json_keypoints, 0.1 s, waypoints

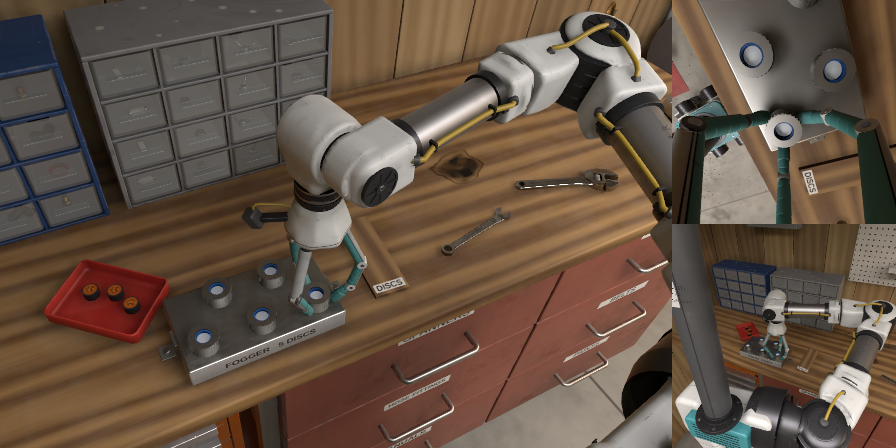R 479 30 50, 0 0 -100, 52 -86 0, 35, tips 0 -24 199, 20 13 199, -21 12 199. Camera 64 313 725, 56 -42 -72, -57 -82 4
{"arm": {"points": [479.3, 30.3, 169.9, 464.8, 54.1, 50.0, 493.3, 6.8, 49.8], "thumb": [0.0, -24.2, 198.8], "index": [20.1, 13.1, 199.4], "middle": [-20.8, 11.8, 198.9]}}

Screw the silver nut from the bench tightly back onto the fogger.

{"arm": {"points": [479.5, 30.8, 170.0, 468.7, 48.8, 50.0, 489.6, 13.4, 49.9], "thumb": [0.0, -20.9, 197.6], "index": [16.1, 10.1, 198.4], "middle": [-16.7, 10.0, 198.0]}}
